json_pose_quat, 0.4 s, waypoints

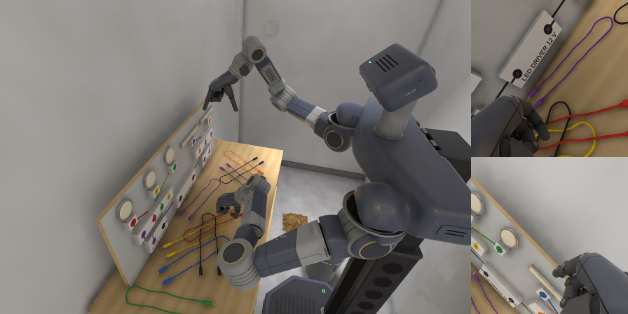R 535 -212 462, 0 0 -100, 99 17 0, 72, tips 15 -12 123, 15 105 124, 6 44 74, -10 40 66, -21 39 60. L 461 -40 80, 5 13 -99, -94 35 0, 10, tips 17 -29 107, 18 -65 108, 6 -43 74, -10 -40 66, -21 -39 60. Base. Camera 302 626 878, 16 -79 -59, -98 -21 2
{"right": {"position": [0.535, -0.212, 0.462], "rotation": [0.001, -0.646, -0.764, 0.000], "gripper": 0.072, "thumb": [0.015, -0.012, 0.123], "index": [0.015, 0.105, 0.124], "middle": [0.006, 0.044, 0.074], "ring": [-0.010, 0.040, 0.066], "little": [-0.021, 0.039, 0.060]}, "left": {"position": [0.461, -0.040, 0.080], "rotation": [0.059, -0.569, 0.819, 0.041], "gripper": 0.010, "thumb": [0.017, -0.029, 0.107], "index": [0.018, -0.065, 0.108], "middle": [0.006, -0.043, 0.074], "ring": [-0.010, -0.040, 0.066], "little": [-0.021, -0.039, 0.060]}, "base": [0.000, 0.000, 0.000]}

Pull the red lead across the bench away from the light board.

{"right": {"position": [0.535, -0.212, 0.463], "index": [0.016, 0.106, 0.124]}, "left": {"position": [0.459, -0.041, 0.059], "rotation": [0.057, -0.568, 0.820, 0.041], "gripper": 0.011, "thumb": [0.017, -0.028, 0.107], "middle": [0.006, -0.044, 0.074]}}
